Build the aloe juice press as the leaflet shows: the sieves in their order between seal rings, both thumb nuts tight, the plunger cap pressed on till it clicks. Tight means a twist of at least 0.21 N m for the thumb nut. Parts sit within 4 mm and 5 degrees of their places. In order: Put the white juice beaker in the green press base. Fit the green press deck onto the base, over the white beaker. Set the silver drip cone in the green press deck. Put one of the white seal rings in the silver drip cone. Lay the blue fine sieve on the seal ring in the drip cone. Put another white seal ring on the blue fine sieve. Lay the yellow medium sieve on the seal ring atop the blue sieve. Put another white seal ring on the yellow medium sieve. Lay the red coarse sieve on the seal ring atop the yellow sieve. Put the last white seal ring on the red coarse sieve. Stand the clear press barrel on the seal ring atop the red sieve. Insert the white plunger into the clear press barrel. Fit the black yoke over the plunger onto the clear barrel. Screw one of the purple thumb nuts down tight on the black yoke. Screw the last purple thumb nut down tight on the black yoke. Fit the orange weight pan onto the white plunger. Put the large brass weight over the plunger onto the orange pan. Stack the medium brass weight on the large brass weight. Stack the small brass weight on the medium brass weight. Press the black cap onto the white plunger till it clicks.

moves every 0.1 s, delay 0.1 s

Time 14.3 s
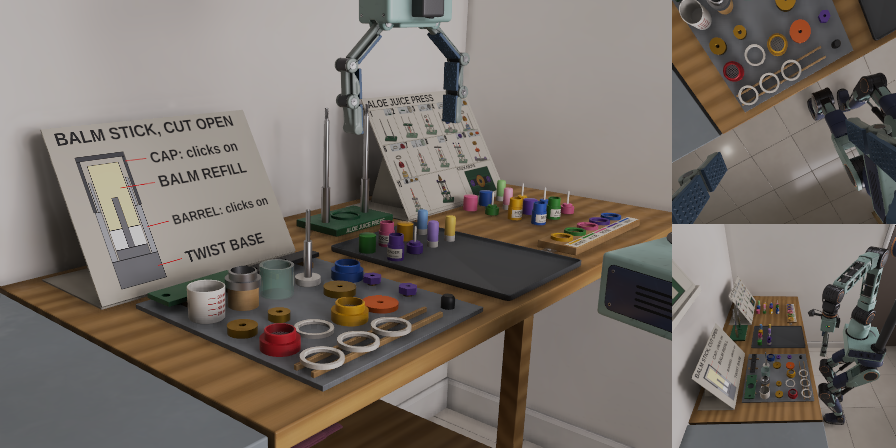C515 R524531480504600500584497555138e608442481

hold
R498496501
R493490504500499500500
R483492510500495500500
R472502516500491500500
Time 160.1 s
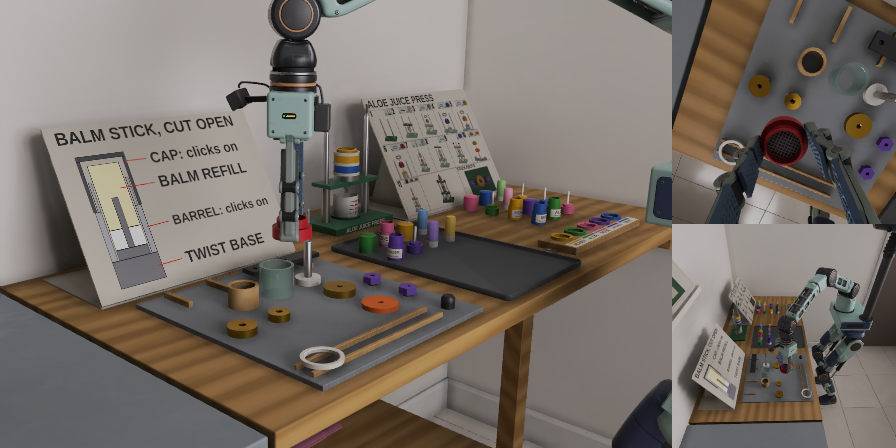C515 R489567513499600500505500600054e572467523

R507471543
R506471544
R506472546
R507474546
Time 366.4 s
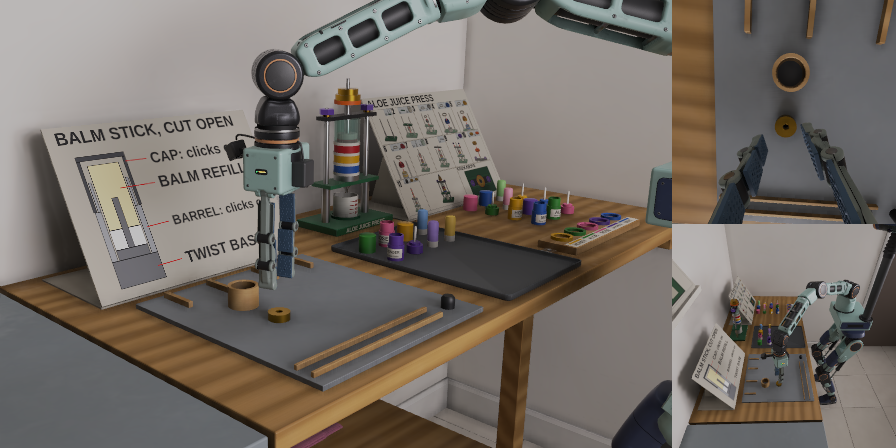C515 R483589516500600500538500592047e564486529

R501510500
R502520500
R502526501
R500526501
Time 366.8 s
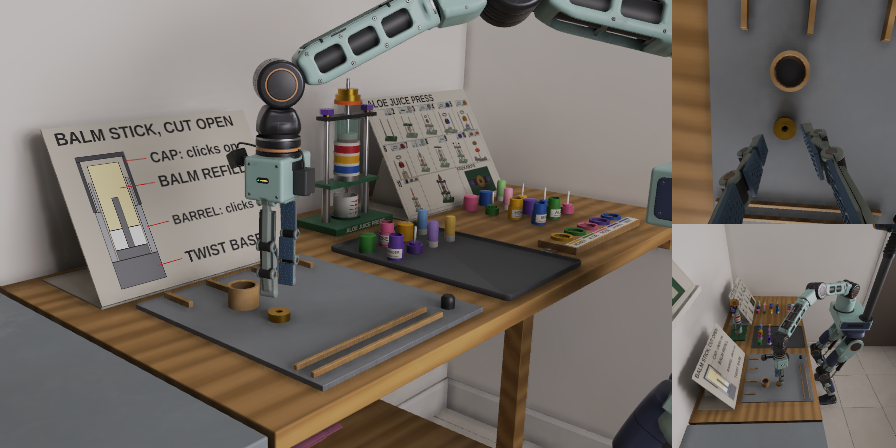C515 R484593516500600500538500592047e564488529

R500522500
R500514500
R500506500
R500502500
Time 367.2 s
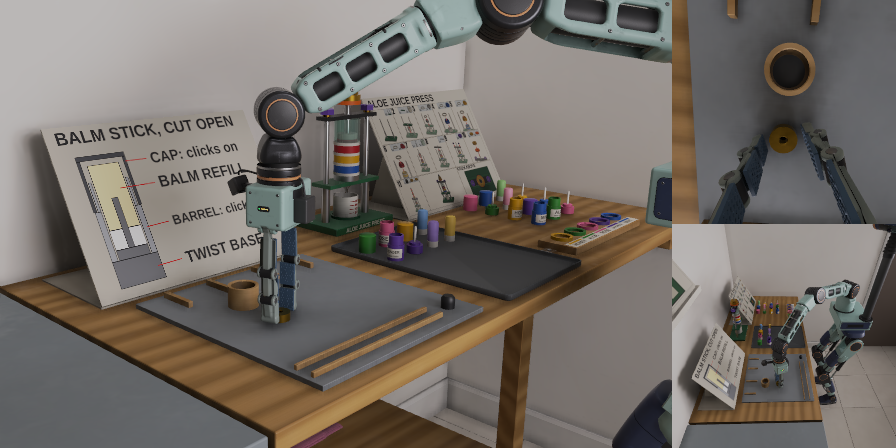C515 R484602516500600500538500592047e563494529

hold
R500500500500500500480
hold
hold
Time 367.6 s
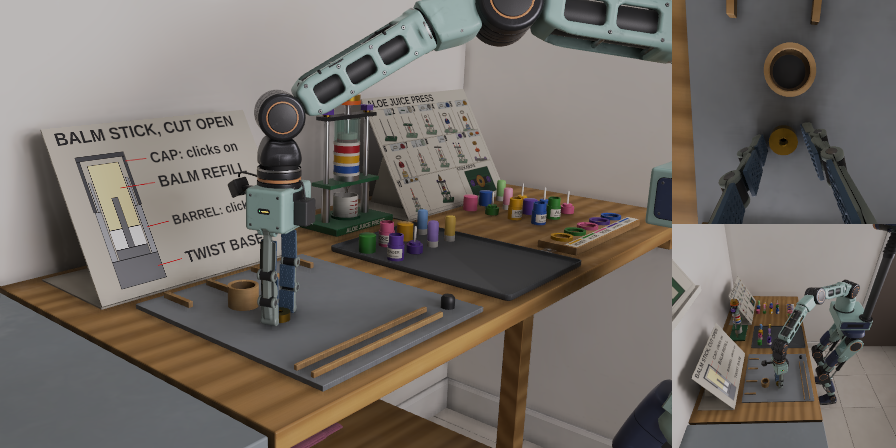C515 R484603516500600500538500592045e562494529

hold
hold
hold
R500499500500500500492
R500492500
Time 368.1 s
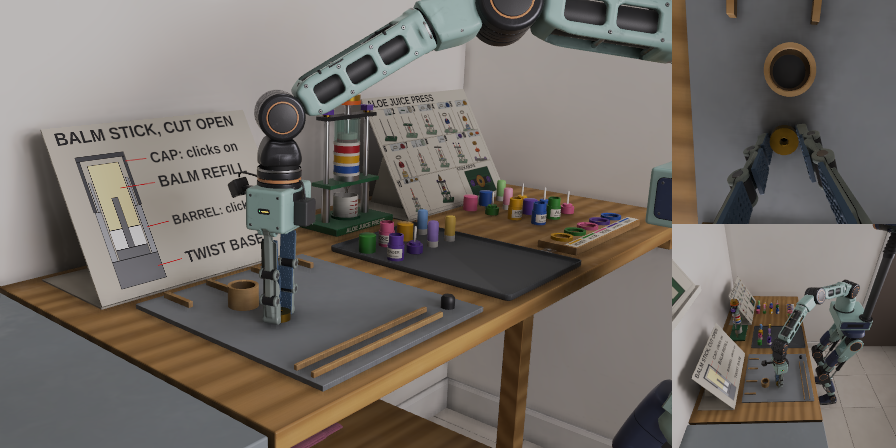C515 R484603516500600500538500592033e562494529

R500484500
R500479500
R500478500
R500482500
